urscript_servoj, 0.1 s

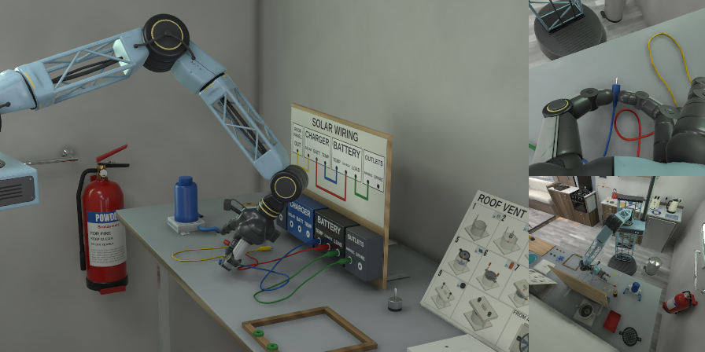R joints 3 69 -30 84 -134 -77 75, 647 -150 35, -36 48 -80, 66 74 15, 6, tips 0 -17 159, 30 121 160, 0 12 161, -30 117 163. Torso joints 661. Camera -490 -1793 780, 59 77 -25, 79 -61 0
servoj([0.0530, 1.2106, -0.5226, 1.4711, -2.3316, -1.3409, 1.3120])
rq_move(245)
set_thumb([0.000, -0.017, 0.159])
set_index([0.030, 0.121, 0.160])
set_middle([0.000, 0.012, 0.161])
set_ring([-0.030, 0.117, 0.163])
set_torso([0.661])

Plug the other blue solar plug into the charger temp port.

servoj([0.1459, 1.1951, -0.4776, 1.4737, -2.2271, -1.4231, 1.3480])
rq_move(255)
set_thumb([0.000, -0.008, 0.153])
set_index([0.030, 0.122, 0.160])
set_middle([0.000, -0.003, 0.151])
set_ring([-0.030, 0.123, 0.158])
